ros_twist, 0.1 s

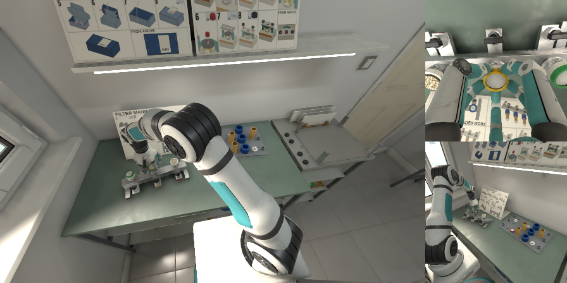R 500 413 119, 0 0 -100, 73 68 0, 37, tips 0 -27 146, 25 -8 147, 15 21 147, -16 22 147, -26 -9 146. Base. Camera 19 176 817, 65 -12 -75, -18 -98 0

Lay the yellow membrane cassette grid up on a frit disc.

twist: {linear: {x: 0.008, y: 0.000, z: 0.005}, angular: {x: 0.00, y: 0.00, z: 0.00}}
gripper: {position: 0.022}
thumb: {thumb_x: 0.000, thumb_y: 0.000, thumb_z: 0.000}
index: {index_x: 0.000, index_y: 0.000, index_z: 0.000}
middle: {middle_x: 0.000, middle_y: 0.000, middle_z: 0.000}
ring: {ring_x: 0.000, ring_y: 0.000, ring_z: 0.000}
little: {little_x: 0.000, little_y: 0.000, little_z: 0.000}
cmd_vel: {linear: {x: 0.000, y: 0.000}, angular: {z: 0.00}}
